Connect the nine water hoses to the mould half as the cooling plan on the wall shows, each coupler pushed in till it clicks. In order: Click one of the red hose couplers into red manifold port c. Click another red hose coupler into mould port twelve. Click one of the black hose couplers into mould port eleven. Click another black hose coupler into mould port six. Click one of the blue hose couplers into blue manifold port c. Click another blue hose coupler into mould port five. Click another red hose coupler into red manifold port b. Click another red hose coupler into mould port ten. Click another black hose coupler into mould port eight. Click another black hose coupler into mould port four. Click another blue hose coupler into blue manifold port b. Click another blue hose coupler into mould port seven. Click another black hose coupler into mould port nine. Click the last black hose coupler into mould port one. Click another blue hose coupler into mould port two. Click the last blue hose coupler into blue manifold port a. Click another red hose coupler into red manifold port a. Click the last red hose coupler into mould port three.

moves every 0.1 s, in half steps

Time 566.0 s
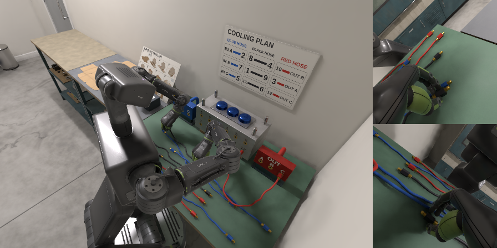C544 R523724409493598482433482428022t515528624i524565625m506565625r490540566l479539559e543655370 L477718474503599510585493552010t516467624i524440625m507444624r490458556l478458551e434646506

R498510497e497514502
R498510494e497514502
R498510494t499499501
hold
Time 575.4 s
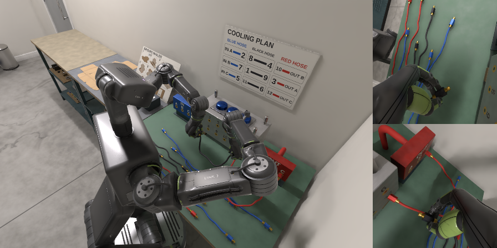C544 R559688401478594526567534434009t516531625i524556626m510555626r490543556l478542550e552618330 L522690436553584507584446505009t515467624i524441625m507444624r490458556l478458551e475632490

R510504510497504502500
R523512523495510506500
R534518535493514507500
R538518540495514506500t503534486i496483493m496484492
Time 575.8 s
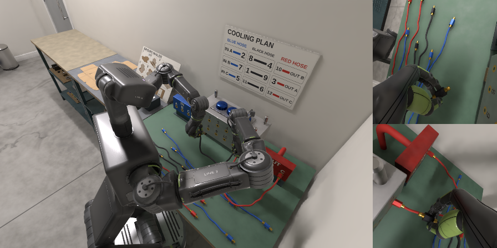C544 R564691406476594524560534428009t515532625i524556626m509555626r490543556l478542550e552621337 L522690436553584507584446505009t515467624i524441625m507444624r490458556l478458551e475632490

R538514540496510505500
R535508536498506501500
R530502533500504500500
R526500526
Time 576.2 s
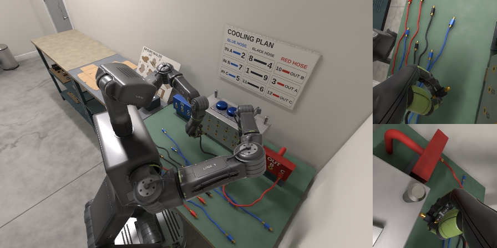C544 R572693414474594523556534425008t514531625i524556626m502554626r490543556l478542550e551625348 L522690436553584507584446505009t515467624i524441625m507444624r490458556l478458551e475632490

R518498519
R512498514
hold
R500498500
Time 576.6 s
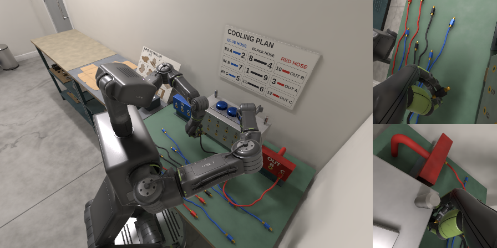C544 R575693417475594524557534425008t514532625i524556626m501554626r490543556l478542550e550626352 L522690436553584507584446505009t515467624i524441625m507444624r490458556l478458551e475632490

hold
hold
R503496500500504500500
R506496505500506500500
R506496508500506500500
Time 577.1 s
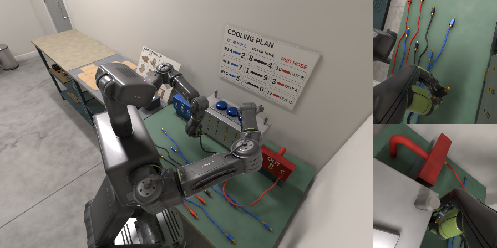C544 R575693417475594524555534424008t513532625i524556626m501554626r490543556l478542550e550626353 L522690436553584507584446505009t515467624i524441625m507444624r490458556l478458551e475632490

R508496511500506500500
R509498513
R512498514502504499500
R513496515
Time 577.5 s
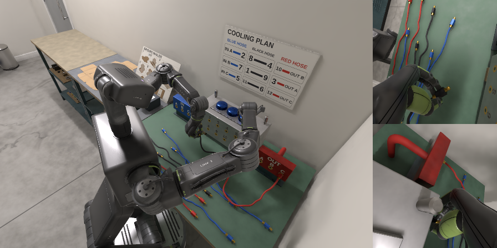C544 R575693418475594524552534422008t510532625i524557626m501555626r490543556l478542550e549627356 L521690435554584507584446504009t515467624i524441625m507444624r490458556l478458551e475633490

R514496517
R514496517
R515496519
hold
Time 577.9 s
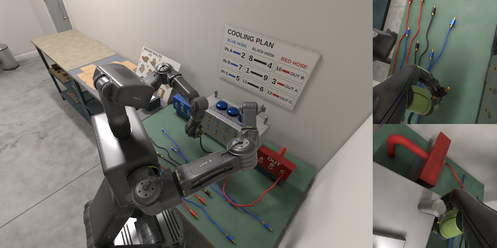C544 R576693418474594523551534421008t507534624i524558626m500558627r490543556l478542550e549628357 L521690435554584507584446504009t515467624i524441625m507444624r490458556l478458551e475633490

hold
R504494509505498497500
R500494503504494495500
R498494501504494495500
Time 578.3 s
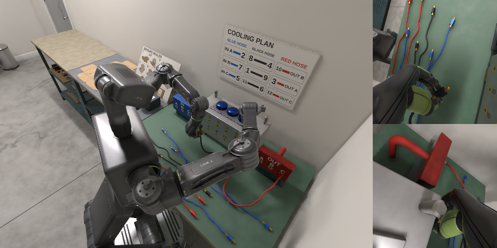C544 R576693418475594524553534422008t508535624i524558627m500559628r490543556l478542550e549628356 L522690436553584507584446505009t515467624i524441625m507444624r490458556l478458551e475633490

R497494500503494498500
hold
hold
hold
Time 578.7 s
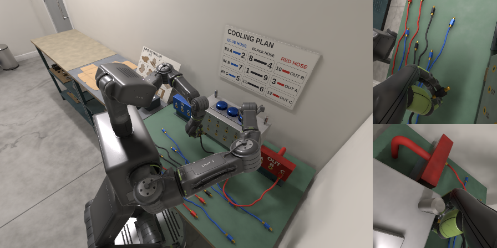C544 R576693418475594524555534424008t509535624i524558627m500559628r490543556l478542550e550627354 L522690436553584507584446505009t515467624i524441625m507444624r490458556l478458551e475632490

hold
R502496503498500501500
R505494504495498503500
R506494505495500503500
